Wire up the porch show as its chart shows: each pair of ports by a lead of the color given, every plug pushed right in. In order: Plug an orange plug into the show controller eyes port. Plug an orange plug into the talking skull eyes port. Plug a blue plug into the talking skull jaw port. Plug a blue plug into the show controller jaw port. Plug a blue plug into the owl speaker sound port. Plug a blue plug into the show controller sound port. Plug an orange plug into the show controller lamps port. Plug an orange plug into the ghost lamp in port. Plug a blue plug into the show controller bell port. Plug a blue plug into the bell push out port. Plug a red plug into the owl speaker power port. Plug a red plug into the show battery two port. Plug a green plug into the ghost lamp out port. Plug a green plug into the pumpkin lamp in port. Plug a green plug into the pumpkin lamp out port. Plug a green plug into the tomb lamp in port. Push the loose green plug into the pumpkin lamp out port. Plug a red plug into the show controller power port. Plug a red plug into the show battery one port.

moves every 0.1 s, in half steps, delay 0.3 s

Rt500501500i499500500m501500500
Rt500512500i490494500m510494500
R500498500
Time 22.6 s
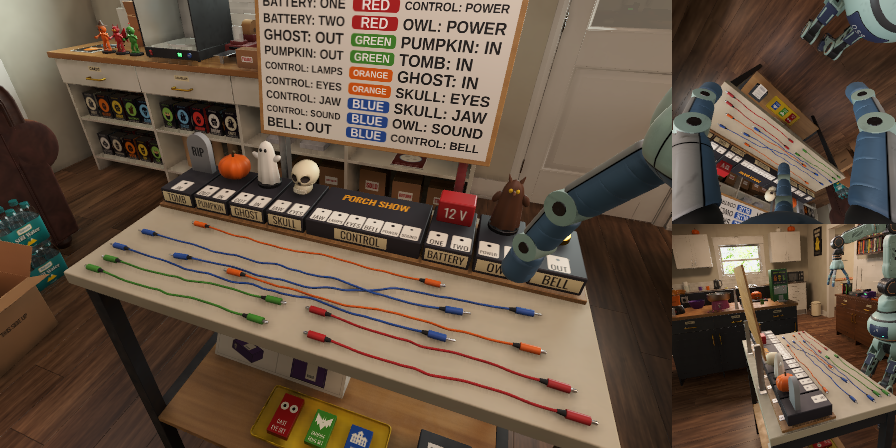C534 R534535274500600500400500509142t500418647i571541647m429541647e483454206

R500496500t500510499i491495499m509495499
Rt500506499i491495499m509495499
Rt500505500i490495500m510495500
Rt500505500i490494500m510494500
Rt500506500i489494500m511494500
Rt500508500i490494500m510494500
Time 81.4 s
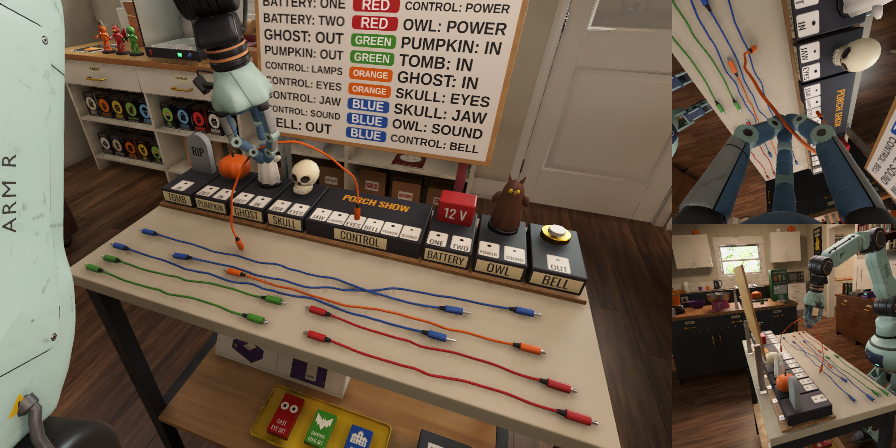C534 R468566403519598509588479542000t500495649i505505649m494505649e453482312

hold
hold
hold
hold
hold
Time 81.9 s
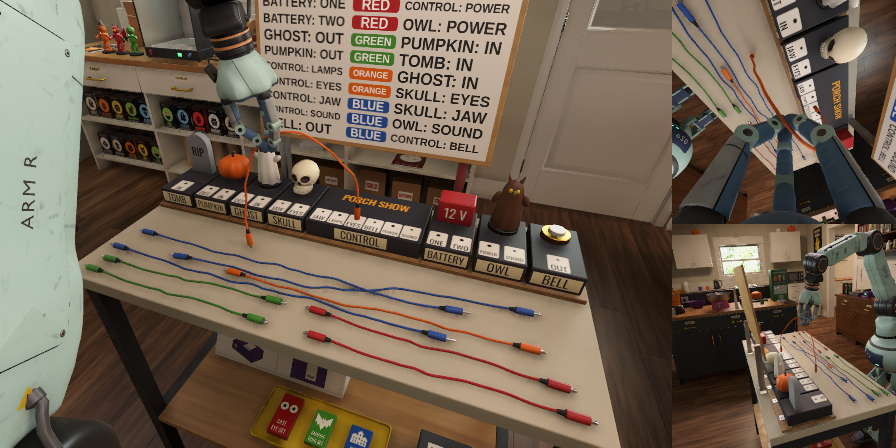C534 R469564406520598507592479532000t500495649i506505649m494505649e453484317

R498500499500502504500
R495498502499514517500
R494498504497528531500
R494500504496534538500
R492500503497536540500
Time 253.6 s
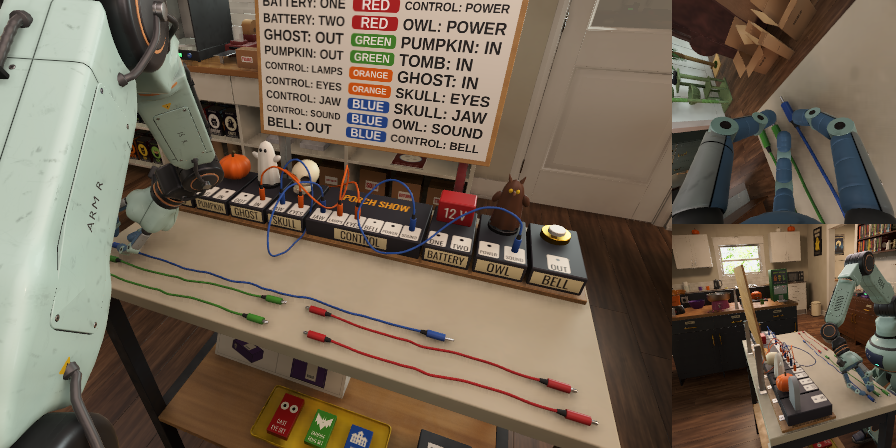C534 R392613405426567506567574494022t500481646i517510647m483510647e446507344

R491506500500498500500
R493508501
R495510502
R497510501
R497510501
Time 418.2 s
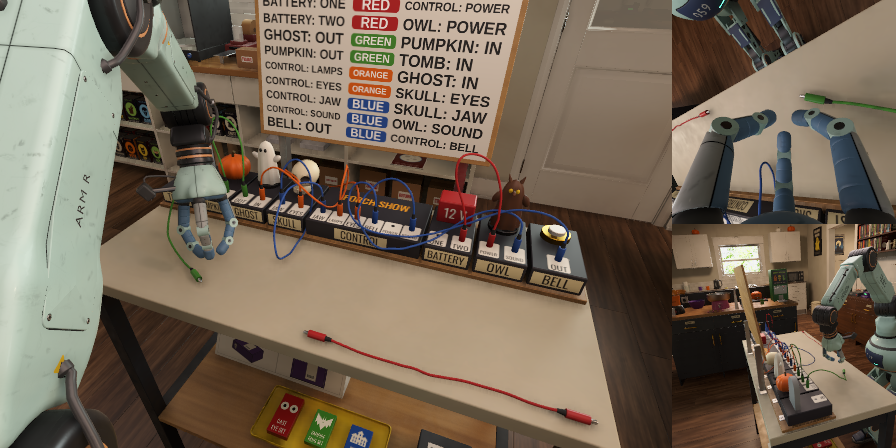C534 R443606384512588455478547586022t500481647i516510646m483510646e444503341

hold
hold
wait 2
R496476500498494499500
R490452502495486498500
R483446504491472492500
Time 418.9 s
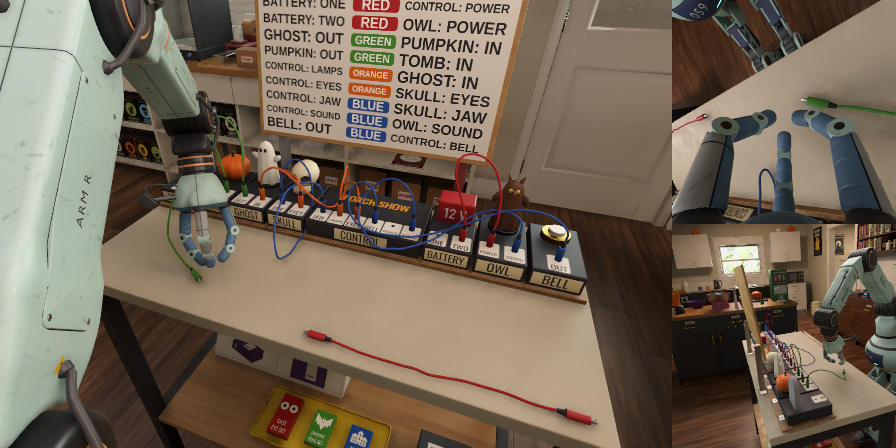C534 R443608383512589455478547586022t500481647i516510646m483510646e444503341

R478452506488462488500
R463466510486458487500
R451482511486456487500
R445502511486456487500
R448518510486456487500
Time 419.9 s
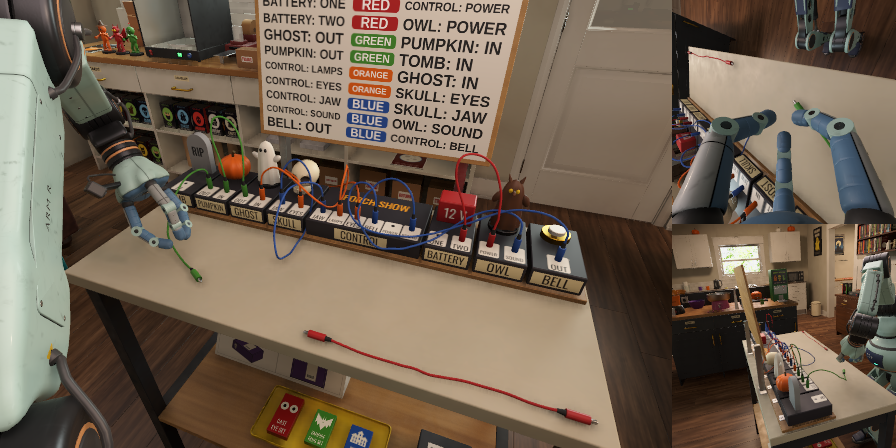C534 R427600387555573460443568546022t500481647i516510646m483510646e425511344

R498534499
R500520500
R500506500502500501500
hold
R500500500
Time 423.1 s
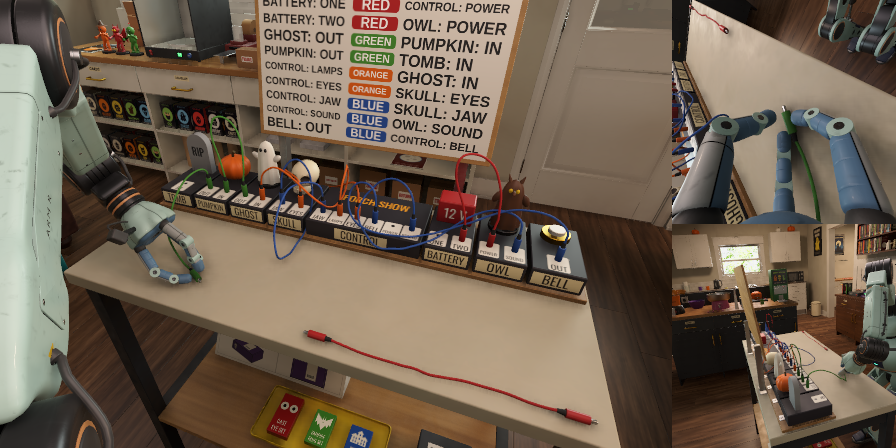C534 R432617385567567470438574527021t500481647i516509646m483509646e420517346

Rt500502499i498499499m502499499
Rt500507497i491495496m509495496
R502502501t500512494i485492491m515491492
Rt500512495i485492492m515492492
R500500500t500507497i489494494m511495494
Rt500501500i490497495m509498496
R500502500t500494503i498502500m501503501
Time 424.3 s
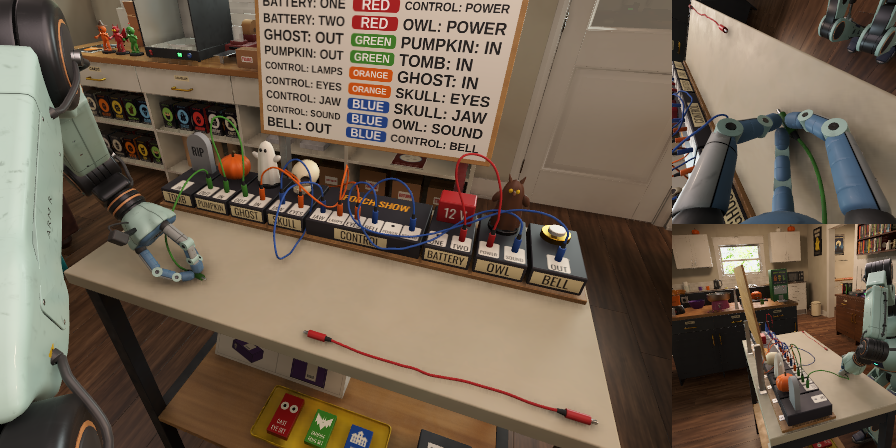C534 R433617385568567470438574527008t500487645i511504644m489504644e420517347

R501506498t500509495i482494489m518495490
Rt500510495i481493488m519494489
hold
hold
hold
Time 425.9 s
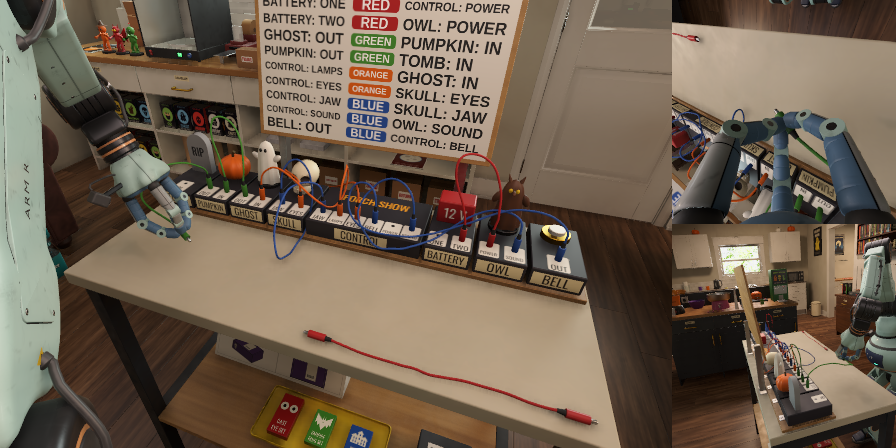C534 R428597392542590489438537569001t500495642i510502644m490502643e431497332

R467490551542526525500
R465494550542526525500
R465494550542524525500
R466494548542524525500
R466494548542526525500
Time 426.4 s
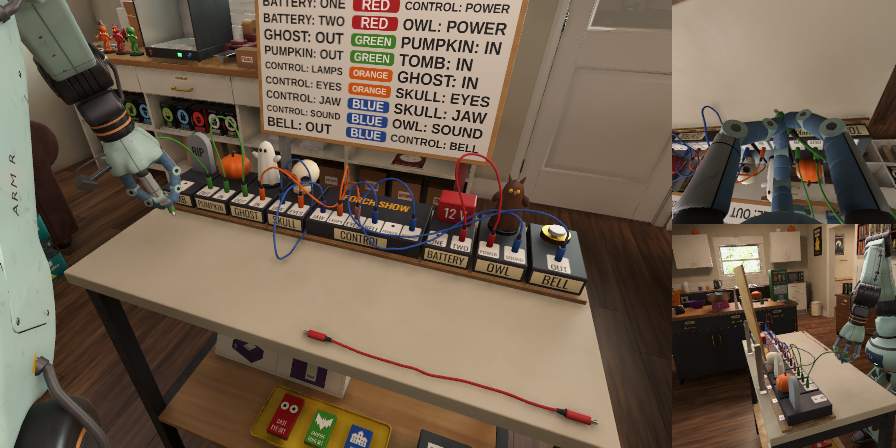C534 R418592406522596519454493589001t500495642i510502644m490502643e435490325

R467496551542526525500
R467498551542524525500
R472504553542524525500
R478510554540522522500
R488522558531518518500
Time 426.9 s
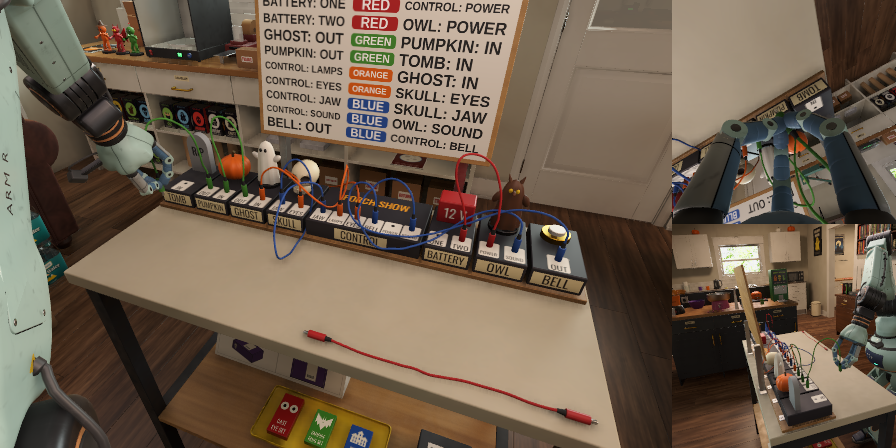C534 R409590421510585551483451585001t500495642i510502644m490502643e435489324

R496528564522512514500
R505532563515506506500
R508530556
R508524545
R509518534
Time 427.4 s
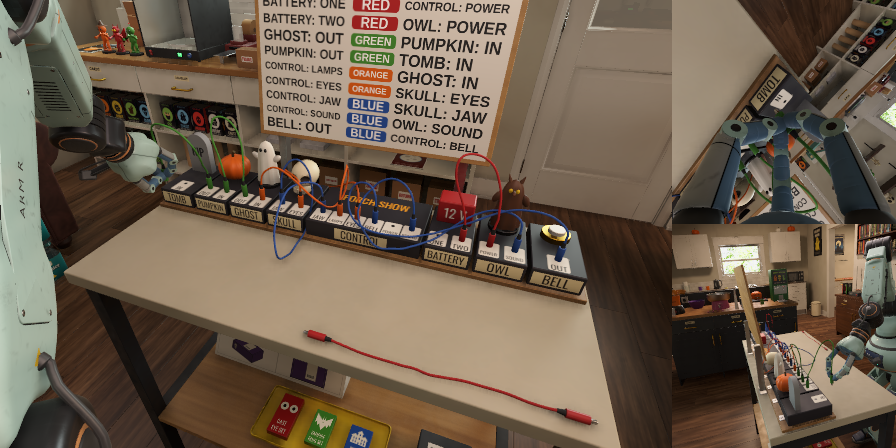C534 R406594438507569572506428569001t500495642i510502644m490502643e431495331

R505512519
hold
hold
hold
hold
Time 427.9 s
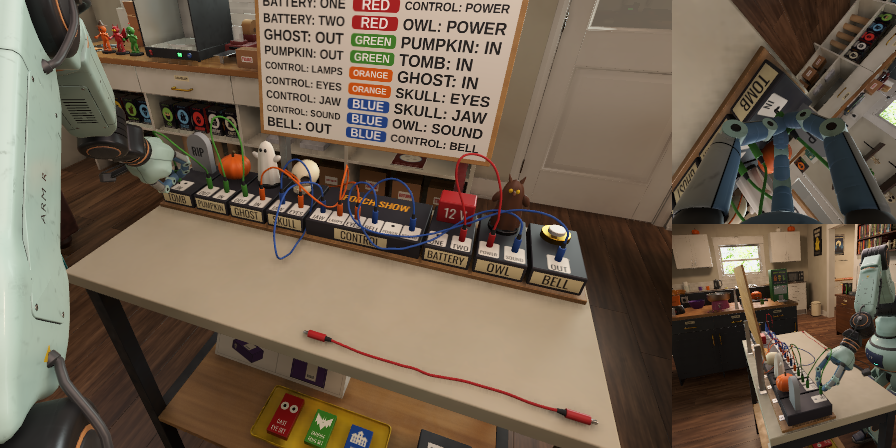C534 R407599447507568573506427568001t500495642i510502644m490502643e430503338

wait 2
R501500503
R502500505496500498500
R503502508495500498500
R502502510495500498500
R500502509495500498500
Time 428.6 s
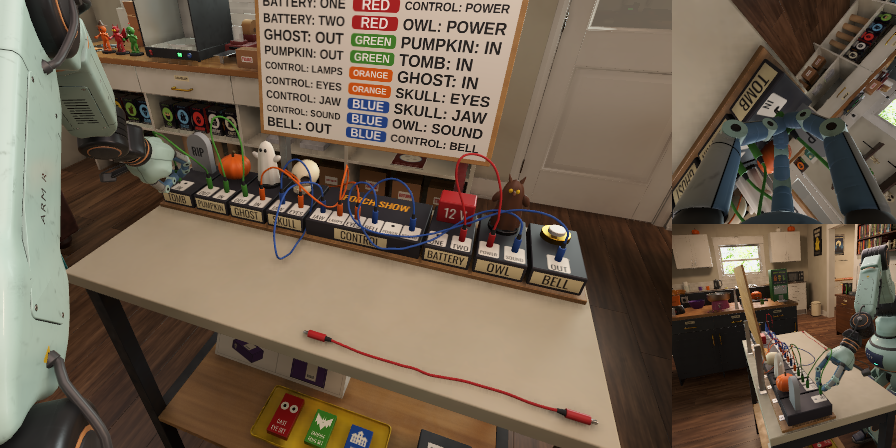C534 R408599447507568573506427568001t500495642i510502644m490502643e430503339

R500502509495500498500
R502502510496500498500
R503504508498500499500
R504504506
R504506506
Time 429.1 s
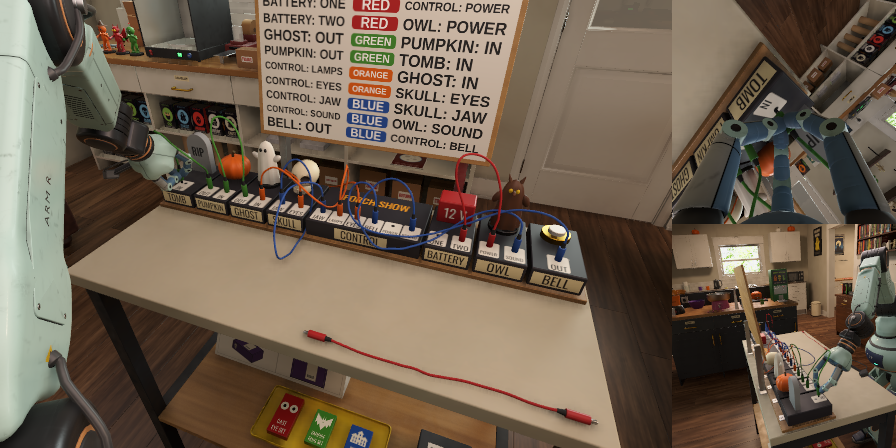C534 R408600449509572569504431572001t500495642i510502644m490502643e429505340

R502506505
R499506502
R498506499
R499504497
R501506498
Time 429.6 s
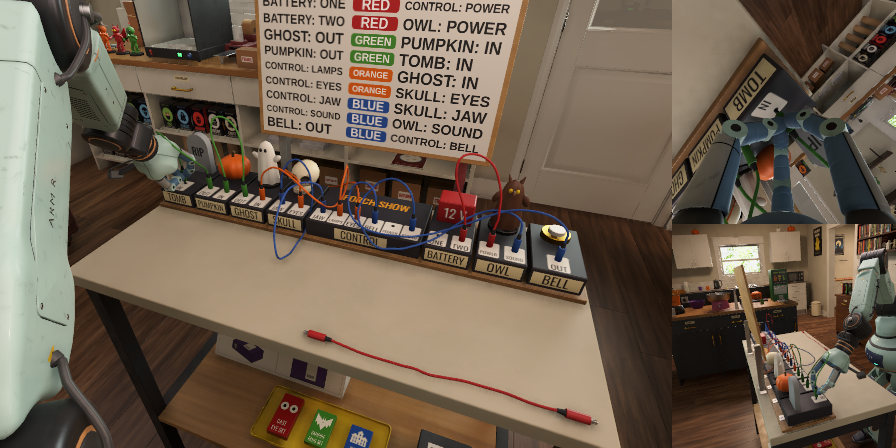C534 R409601451509572568504431572001t500495642i510502644m490502643e429507342

R500506500
hold
hold
R500504500
hold
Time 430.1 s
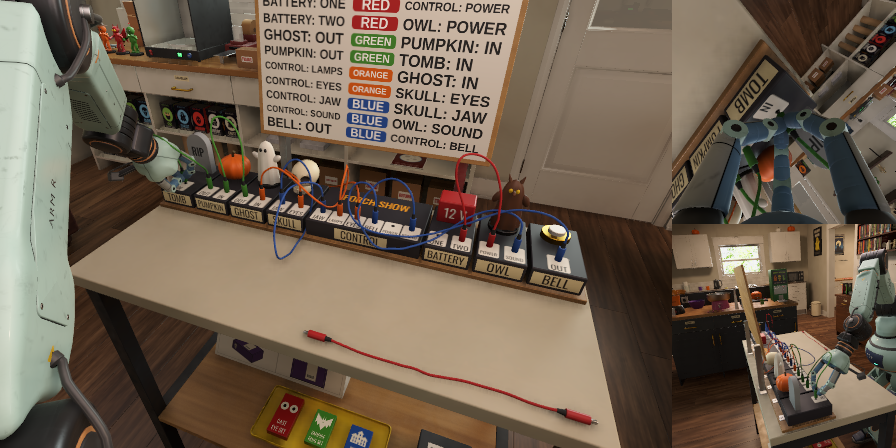C534 R409602451509572569504431572001t500495642i510502644m490502643e429507342

hold
R500504500
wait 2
Rt500509494i478491485m521492486
R499506502t500511492i476490482m523490483
Rm524490483
R500508500i475490482
R500510500
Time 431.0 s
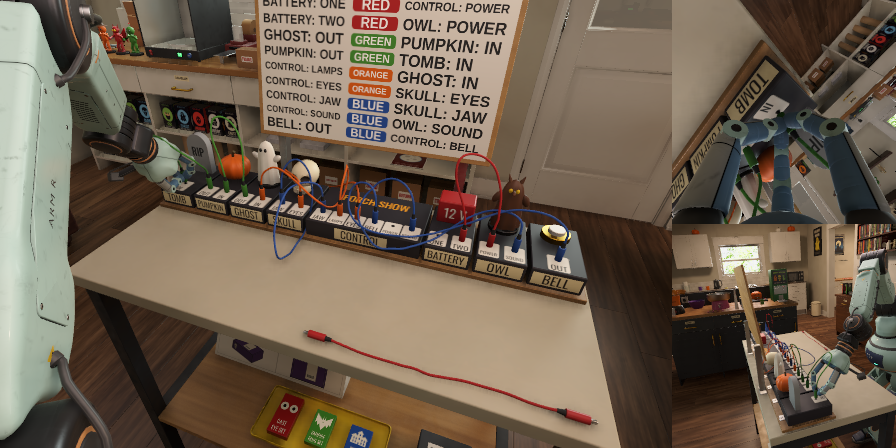C534 R409602451509572569504431572001t500495642i510502644m490502643e429507342

R500512500
hold
hold
hold
R502504501t500508494i478491484m522491485
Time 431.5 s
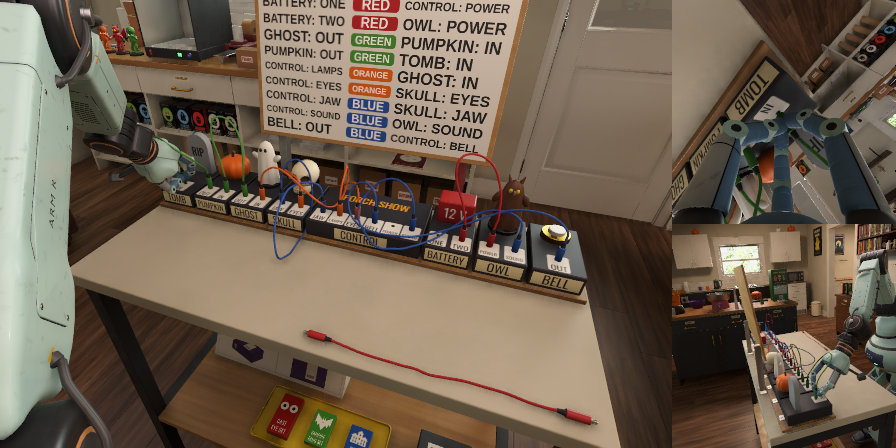C534 R409603451509572569504431572000t500496641i510502644m490502643e429507342

R502500501t500500499i488496493m512497494
R501498503t500490504i500504500m500504501
R501496503497500501500t500488506i505507503m495507504
R503490503487502501500t500490505i506508504m494508504
R503484503475502502500i506506503m495506503
R500484504470500504500i504504501m498502500
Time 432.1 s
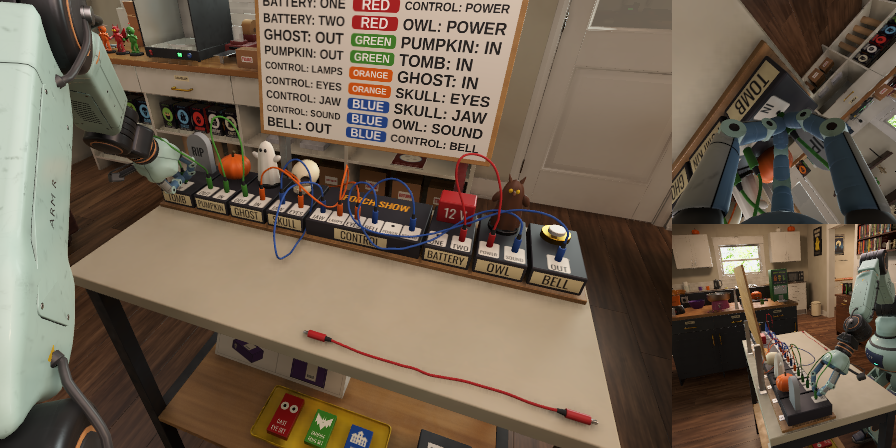C534 R409603451509572569504431572003t500493642i510502644m490502643e429507342

R500486504467500505500i500501500
R499488502467500505500i499499500m501499500
R498486504467500505500i498498499
R498486505467500505500
R499486508467500505500
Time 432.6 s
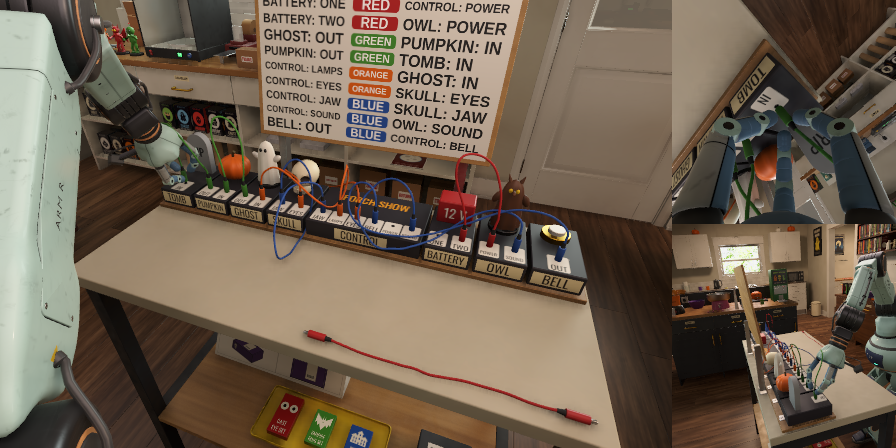C534 R410599452507586551507448585021t500483647i517511647m484509647e430510344

R500488511470500504500
R500490511475500502500
R500492504487500501500
hold
hold
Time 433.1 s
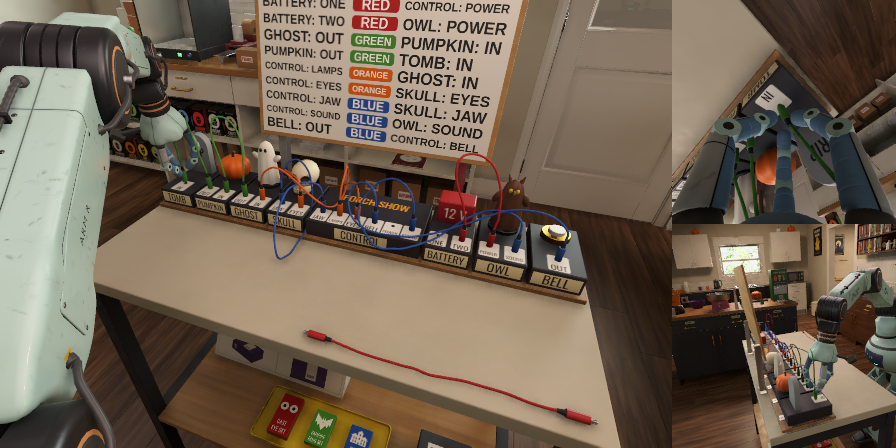C534 R409597453502597523509477597019t500483647i515509646m485509647e428527354

hold
hold
hold
hold
R498494504
R496492505t500506499i496498500m505497499
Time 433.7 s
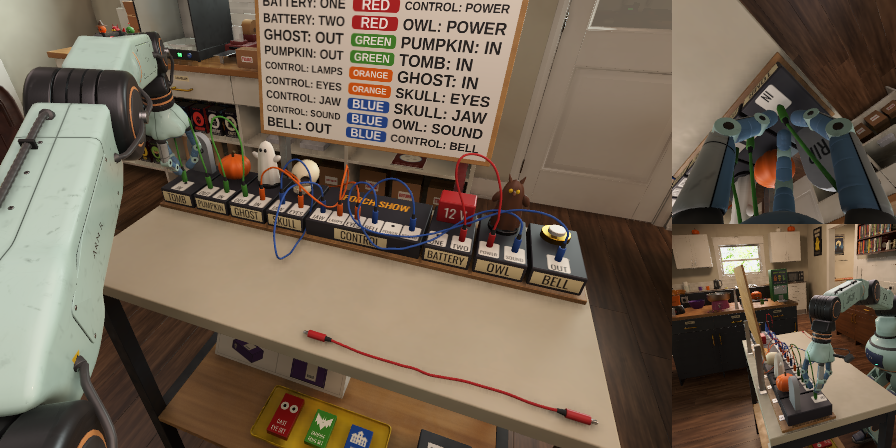C534 R409596453500598518509482598019t500483647i515509646m485509647e428535357

R497494503
Rt500505500i496498500m505497500
Rt500504500i496497500m504498500
Rt500504500i496497500m504498500
R500496496t500505500i496497500m505497500
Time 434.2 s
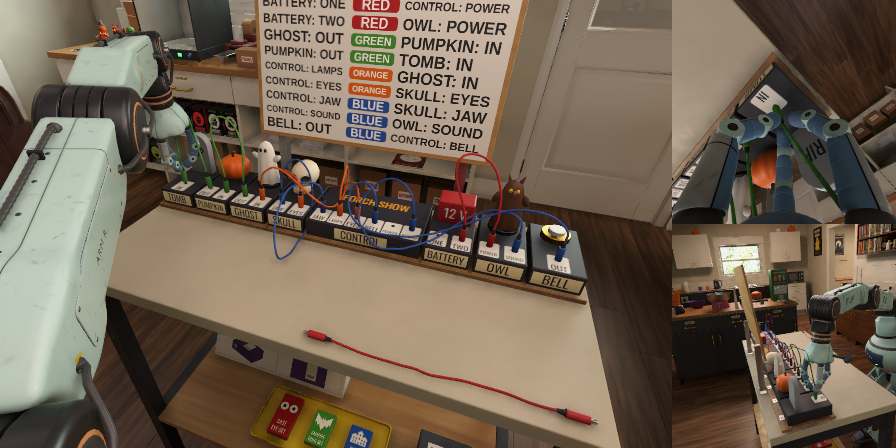C534 R408596455500598518509482598010t500488646i512507647m489506646e427540359

Rt500499500i495498500m500499500
Ri495497500
Ri494497499
Ri494496499
Rt500503499i496498498m505498498
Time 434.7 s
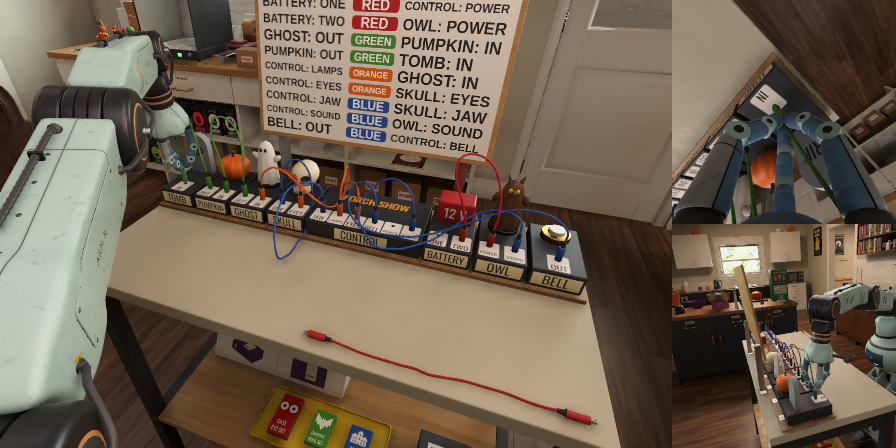C534 R408596455500598518510482598004t500490647i508505647m491505648e427541359

Rt500506497i492496495m510495495
Rt500509496i489493492m514493493
Rt500509496i488493492m514493492
hold
R501496494
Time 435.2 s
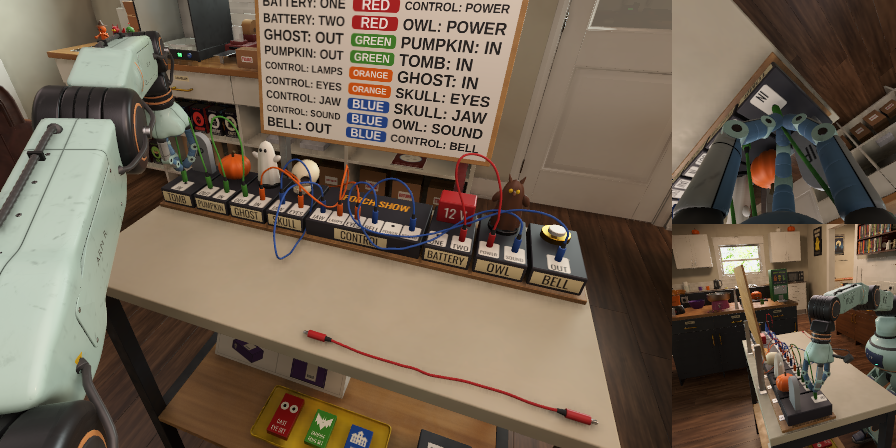C534 R408596455500598518509482598001t500490646i505503647m490504647e427541359

R501498492
R501500492
R501500492497500497500
R501504492
R502510495
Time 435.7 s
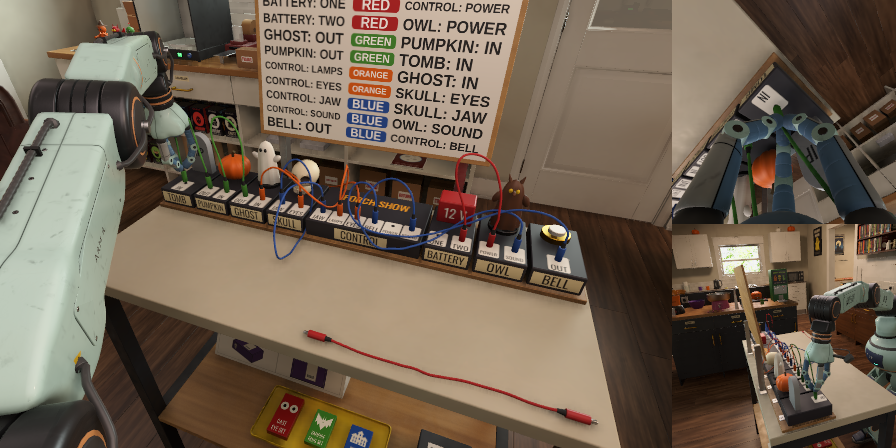C534 R408596454500598518509482598001t500491646i505503647m491505647e427539358

R501514494
R501518494
R500520496
R500524496
R499528497
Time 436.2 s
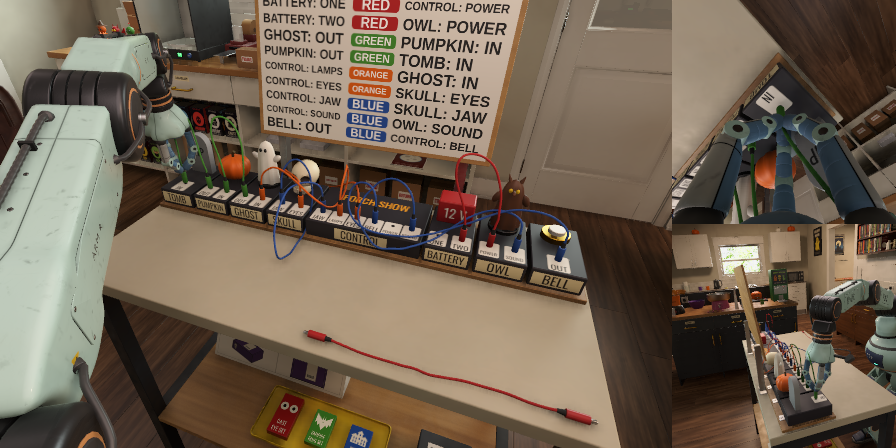C534 R409597453501598518509482598000t500491646i505503647m491505647e427536357

R499532497
hold
hold
hold
hold
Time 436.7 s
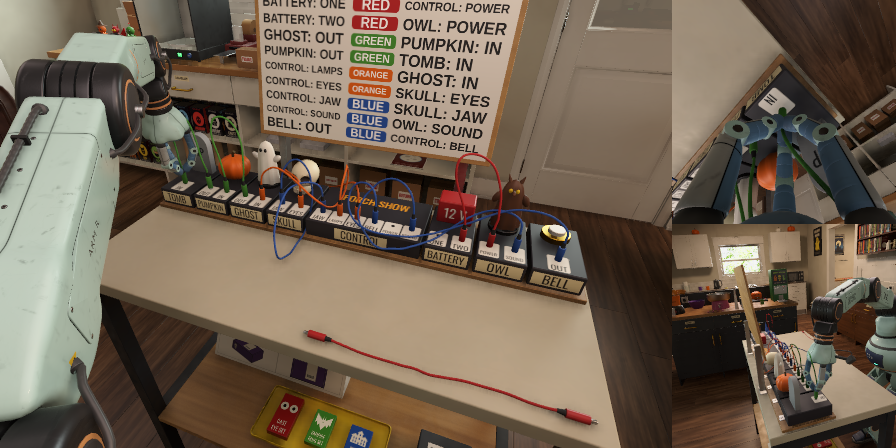C534 R409598452501598518509482598000t500492646i503502645m492507647e427533357

hold
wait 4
R501528503
R499534506
R498534504
R498534499
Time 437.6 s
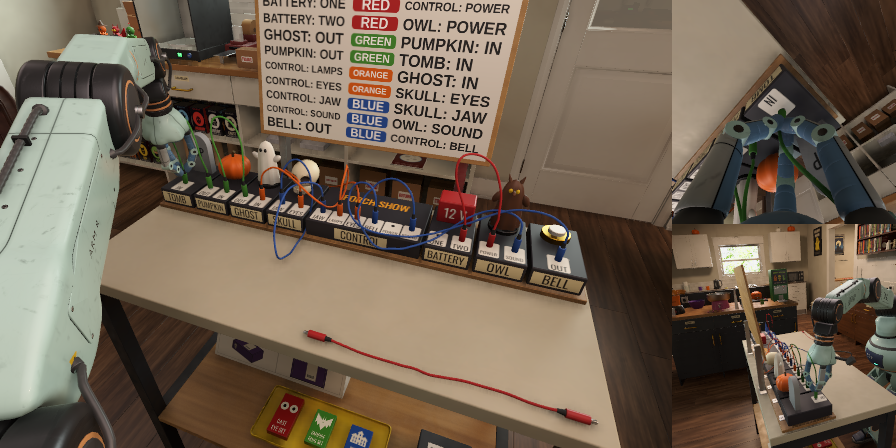C534 R409598452502598518509482598000t500492646i501502644m492508647e427534357

R502532501
R505532504
R504532506
R499532506
R497532503
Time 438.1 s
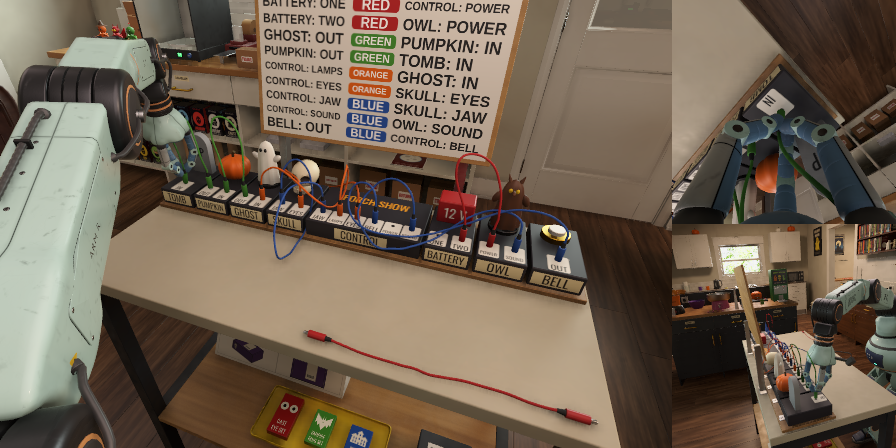C534 R409599453501598518509482598000t500491646i500502643m493508647e427535357

R494532499i494494496m511490493
R499522497t500506497i495496497m508491495
R507508494t500507496i494496496m508490494
Rt500508495i492495495m510489493
Rt500509496m510488493
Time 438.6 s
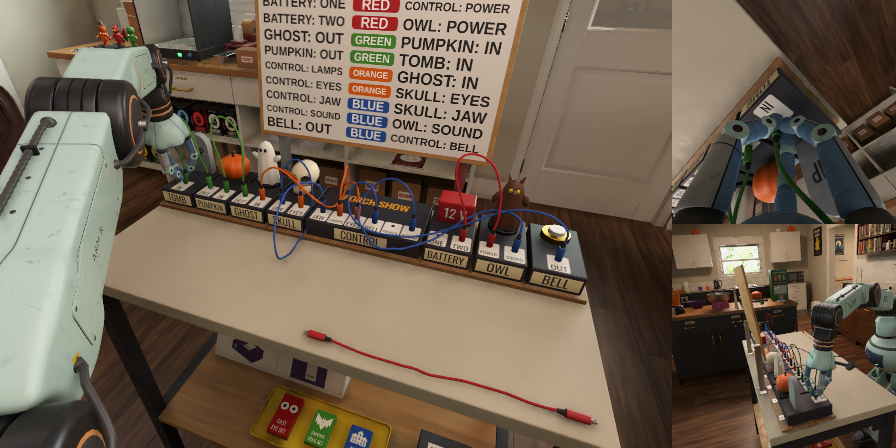C534 R408602453502598517509483598000t500491647i501501644m494509647e426538358

Rt500509496
hold
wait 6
R503506499t500505498i499499499m505493497
Rt500500499i504502502m499497500
R505506498t500491500i513508502m490502500
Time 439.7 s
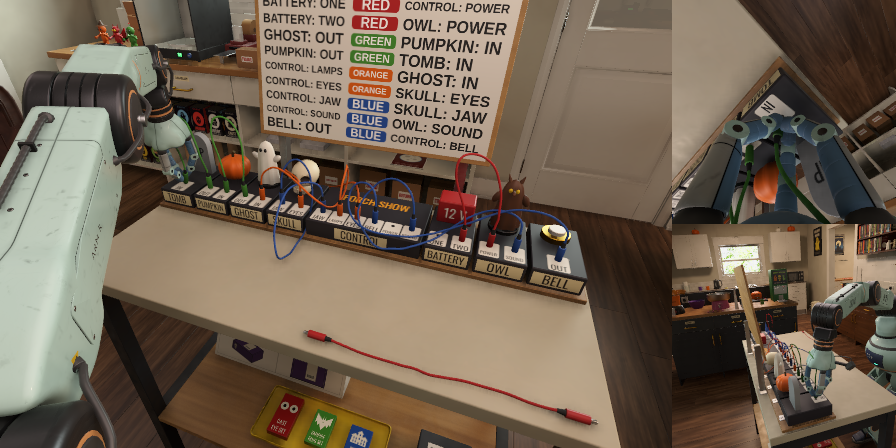C534 R408602453501598518509482598000t500490647i502501645m495509647e427536358

R507504499t500496499i509505501m494499499
R509496500t500494500i509506501m489498500
R506488501
R502484501m496500500
R502482501m499500500
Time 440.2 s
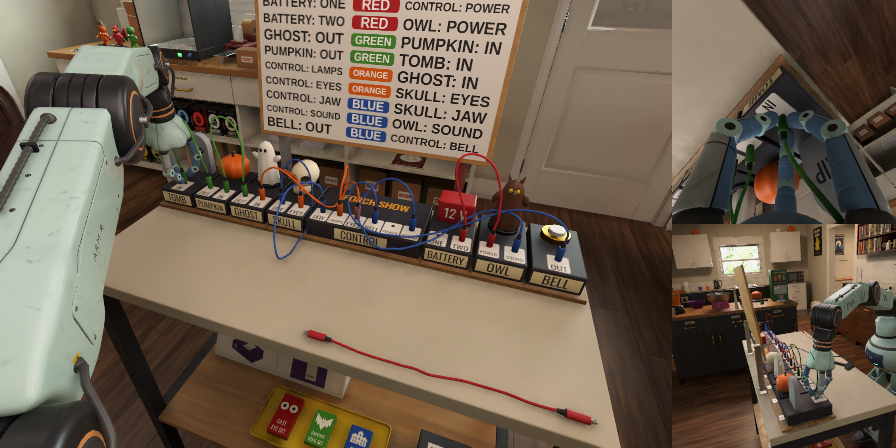C534 R409602453502599517509483598013t500485646i512507646m489510647e427537358

R500482500
R500482500
R498486499
hold
hold
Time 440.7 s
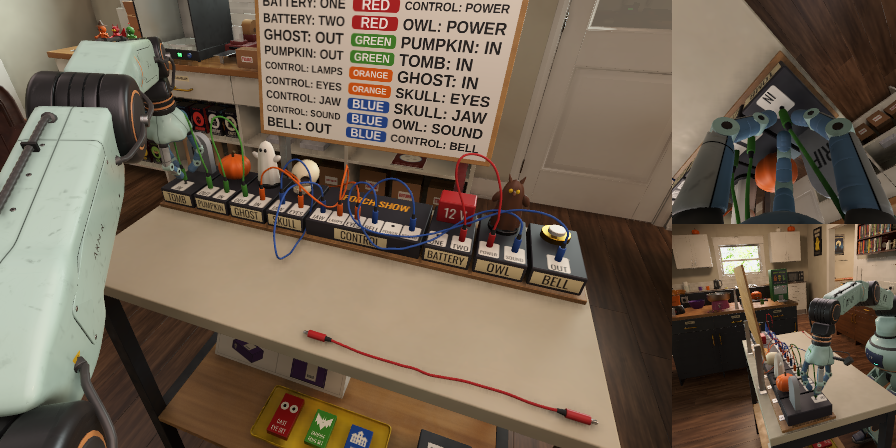C534 R410598453501599517509483598021t500482646i516509647m484509647e428536358

hold
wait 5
R500504500t500502499i496498498m503498499
R499508502t500506498i491495496m508495497
R497508501t500504500i496498500m504498500
Rt500503501
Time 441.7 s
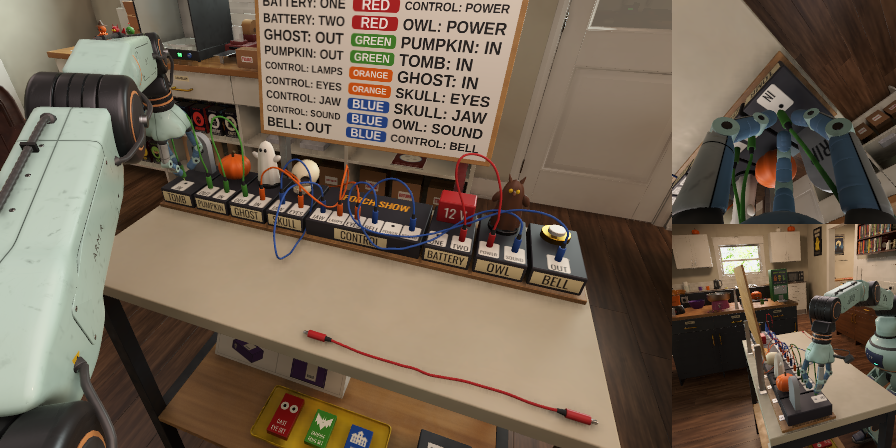C534 R409597453502599517509483598021t500482646i516509647m484509647e427537358

R500502500t500504498i495497497m506497497
Rt500510494i486491490m515491490
Rt500515490i480488485m520488485
Ri482490487
Rt500514492m518489488
